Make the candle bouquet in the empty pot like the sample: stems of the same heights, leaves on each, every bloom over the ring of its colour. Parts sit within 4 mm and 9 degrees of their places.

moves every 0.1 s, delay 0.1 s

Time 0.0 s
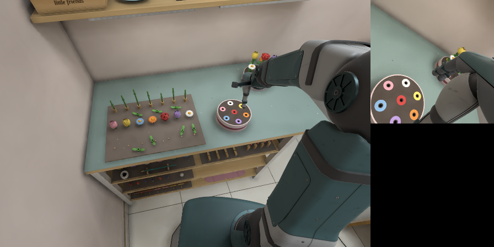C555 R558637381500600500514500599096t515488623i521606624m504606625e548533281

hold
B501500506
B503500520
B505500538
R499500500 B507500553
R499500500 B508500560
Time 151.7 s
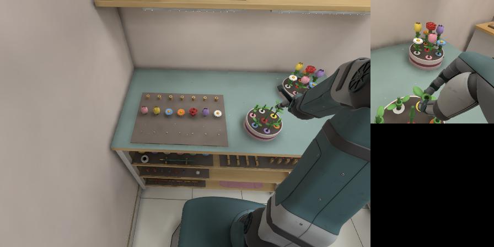C555 R599650378476587544588500548004t516533624i516559626m507543572e562538289

R493511504500498500500
R497513502
R499515501
R500517501
R500517500
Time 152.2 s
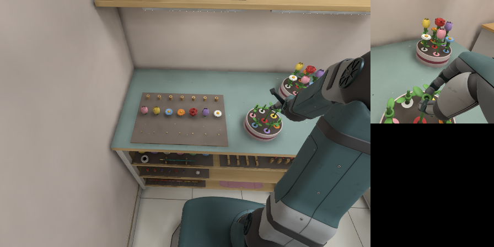C555 R596656380475587543587500550004t516533624i516559626m507543572e564541295

R500510500
hold
hold
R500500500t500501500m500500499
Ri500499500m500500499
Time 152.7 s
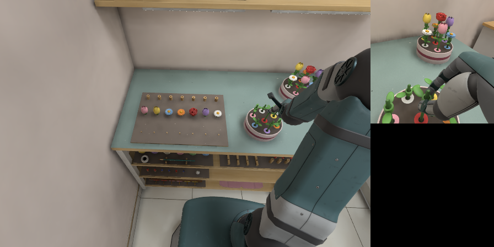C555 R596660380475587543587500550004t516533624i516559626m507543572e565542297

Rt500499500i500501500m500500501
Rt500497500i500504500m500500501
Rt500495500i499506500
Rt500495500i499507500m500500501
Rt500497500i500504500
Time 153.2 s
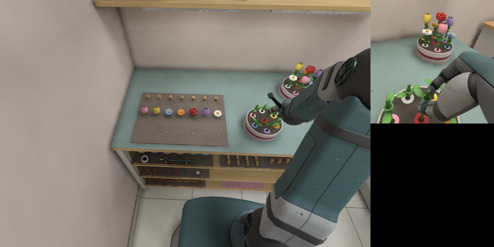C555 R596660380475587543586500550010t515529625i515563626m507544573e565542297

Rt500499500i500502500m500500501
R501500499
R503500493500501500500
R504500488500502500500
R501500486
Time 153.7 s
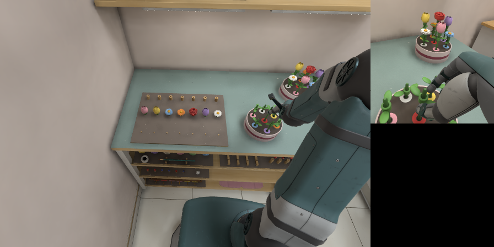C555 R597660377476587544587500549013t515527625i515566626m507544574e565542295

R497501487500501500500
R495500491m500500501
R495500493500500500500
R494500495500499500500
R493500496
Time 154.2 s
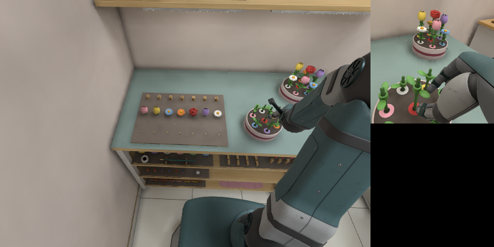C555 R595660372476587544587500549013t515527625i515566626m507544574e564540293

R493500498500499500500
R493500499500499500500
R495500499
hold
hold
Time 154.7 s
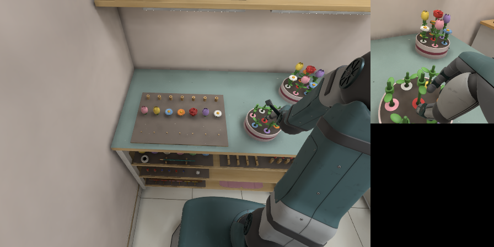C555 R592660371475586544587500550013t515527625i515566626m507544574e563540292

hold
R499488501
R497476501499499500500
R487471503498495498500
R476475506498491497500t500495500i500505500
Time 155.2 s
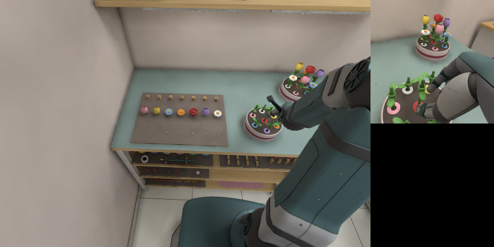C555 R590652372474587542585500553013t515527625i515566626m507544574e559536286

R466488510497487496500t500486500i500514500
R460502511496485496500
R458509513497485496500
R457510513497484496500
R456510512497484495500
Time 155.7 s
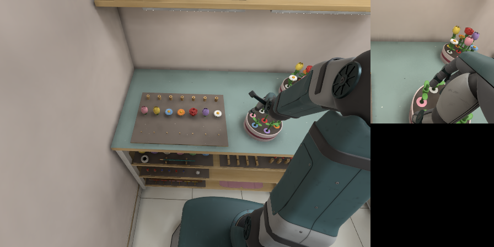C555 R570652377472592529568497573033t515513625i515580626m507544575e553536287

R456510512498484495500
R455511512498484495500
R455511512497484495500
R455510512498484495500
R455510511498484495500
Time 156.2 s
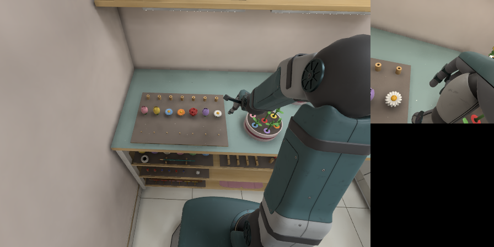C555 R547658383475595516542496590034t515513625i515580626m507544575e547539295

R454511511498484495500
R453511512499484495500
R453511512499484495500
R453511511499484495500
R452512511499484495500
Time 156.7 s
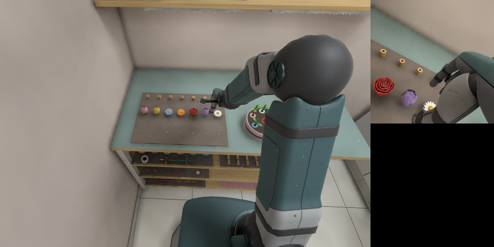C555 R524664389481598507513496599034t515513625i515580626m507544575e539544304

R450512512499484495500
R450512512499484495500
R451511511500484495500
R451511511500485495500
R451512511500485495500
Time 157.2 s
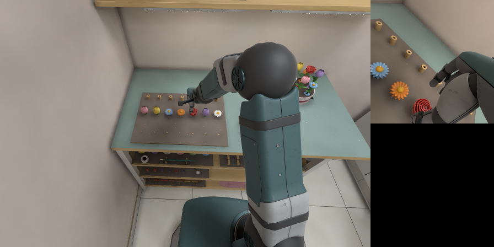C555 R498671396491600501483498598034t515513625i515580626m507544575e528553312

R451512511500485495500
R453511510501486495500
R462509508501489496500
R473506506501492497500
R485503502500496499500
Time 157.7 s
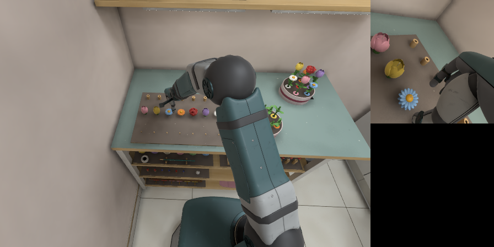C555 R478676401500600500460500592034t515513625i515580626m507544575e518562317

R495501500500499500500
hold
hold
R500506500
R500514500
R500521501
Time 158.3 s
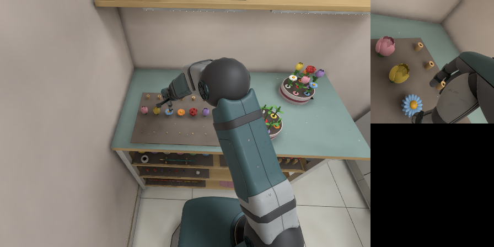C555 R476678401500600500460500591034t515513625i515580626m507544575e516564319

R500524500
R500521500
R500516500
R500508500
hold
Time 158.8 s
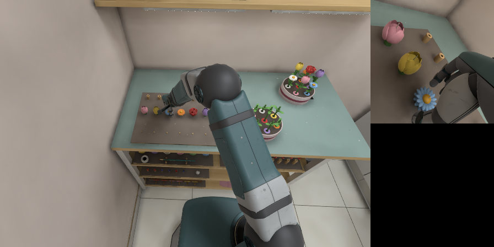C555 R476689401500600500460500591034t515513625i515580626m507544575e515570322

R501500500
Rt500506500i500495500
hold
Rt500506500i500495500
Rt500505500i500494500
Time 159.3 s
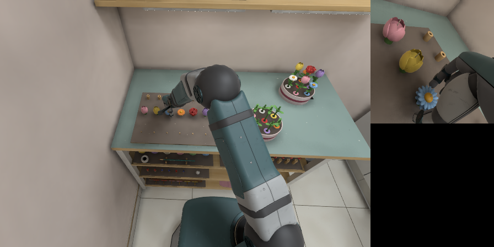C555 R476689401500600500460500592027t515518625i515576626m507544575e515570322

Rt500505500i500494500
Rt500500499i500494500
Rt500502499i500497499m500500499
Rm500500498
R500494499i500499499m500500497
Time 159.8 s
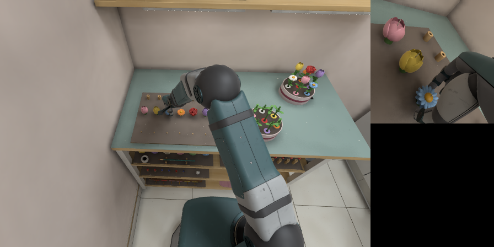C555 R476689401500600500460500592024t515518624i515572626m507544574e515570322

R501484499
R510478497500501500500
R524479494500503500500
R537483491500506500500
R545486489500507500500
